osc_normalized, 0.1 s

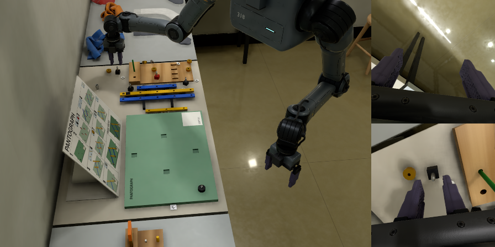R 243 -730 72, 0 0 -100, -70 71 0, 33. L 242 308 128, 0 0 -100, 0 100 0, 94. Base. Camera 1096 804 1220, -48 -56 -67, -76 65 0

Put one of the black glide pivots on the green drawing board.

[0.000, -0.001, -0.062, 0.000, 0.000, 0.000, 0.31, 0.000, 0.000, 0.000, 0.000, 0.000, 0.000, -1.00, 0.000, 0.000, 0.000]
